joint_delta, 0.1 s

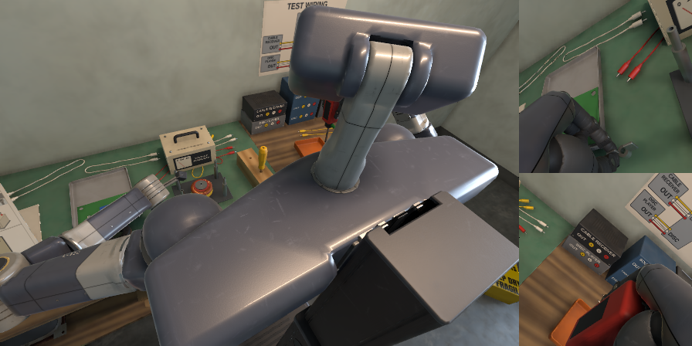R joints 84 80 -47 112 81 -100 19, 396 -373 321, 0 0 -100, 100 0 0, 36, tips 16 13 124, 20 64 127, 4 64 126, -13 55 121, -28 56 109. L joints 68 79 -111 117 32 -68 83, 448 259 72, 0 0 -100, -96 -29 0, 0, tips 15 -40 124, 17 -52 126, 6 -45 63, -10 -42 56, -22 -42 50. Torso joints 530. Base. Camera -118 230 789, 57 -38 -73, -48 -87 8

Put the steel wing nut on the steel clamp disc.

R502494496504496503499485t503536491i499478492m501487494r500500500 L499559580532599462472501t501488496i501513495m500500500r500501501l500500500 T505 B500500500
